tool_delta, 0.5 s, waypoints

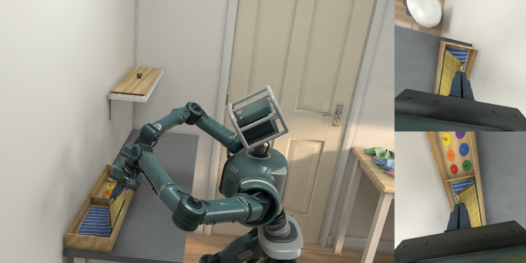R -232 767 1436, -46 89 2, 89 46 -5, 2. L -240 765 1246, -46 89 2, -88 -47 4, 2. Base. Camera 1752, 3 36 93, 100 -9 0

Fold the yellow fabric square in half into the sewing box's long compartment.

R499455523511500500500 L502545524490501500499 B500500500
